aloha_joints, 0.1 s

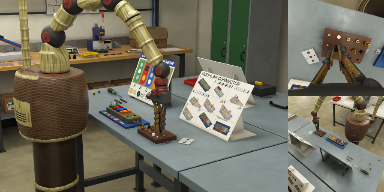R joints 71 39 35 73 0 33 -71, 232 -601 69, 0 0 -100, 0 100 0, 12. Torso joints 413. Base. Camera -1179 -1857 725, 69 67 -26, 70 -72 0
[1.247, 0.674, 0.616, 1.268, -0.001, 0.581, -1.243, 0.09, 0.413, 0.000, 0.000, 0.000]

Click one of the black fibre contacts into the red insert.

[1.237, 0.592, 0.615, 1.325, -0.001, 0.612, -1.233, 0.05, 0.413, 0.000, 0.000, 0.000]
